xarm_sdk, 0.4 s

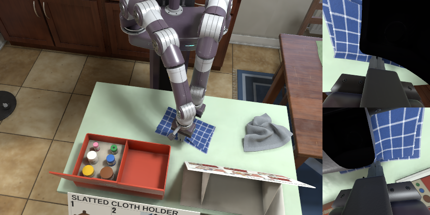R 514 33 25, 0 1 -100, 47 88 1, 3. L 406 87 18, 0 0 -100, -47 -88 0, 3. Base. Camera 1152 -98 1155, -58 3 -81, 1 100 3
right.set_servo_cartesian([514.0, 33.4, 24.5, 179.7, -0.3, 151.7])
right.set_gripper_position(28)
left.set_servo_cartesian([405.9, 86.7, 17.7, -180.0, 0.1, -27.8])
left.set_gripper_position(28)
base.move(0.0, 0.0, 0.0)

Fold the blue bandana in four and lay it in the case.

right.set_servo_cartesian([513.2, 33.9, 59.3, 179.8, -0.2, 151.7])
right.set_gripper_position(49)
left.set_servo_cartesian([406.3, 86.3, 28.7, -180.0, 0.3, -27.8])
left.set_gripper_position(45)
base.move(0.0, -0.1, 0.0)
